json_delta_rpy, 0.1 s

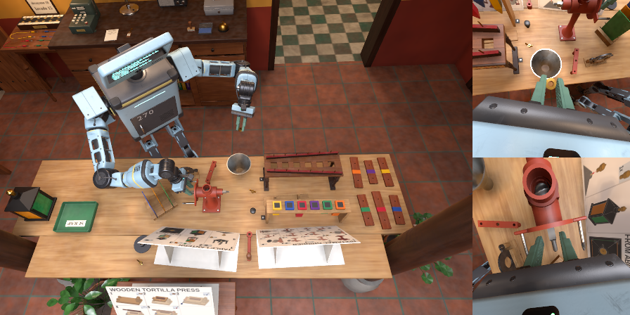R 547 -72 193, 25 22 -94, 80 -59 7, 32. L 455 314 291, 34 -46 -82, -81 -59 0, 19. Base. Camera 1187 -167 1454, -44 26 -86, 58 81 -5

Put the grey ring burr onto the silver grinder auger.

{"right": {"position": {"x": -14.6, "y": -0.2, "z": 9.2}, "rotation": {"roll": 0.1, "pitch": 0.2, "yaw": 0.5}}, "left": {"grip": 0.00}}
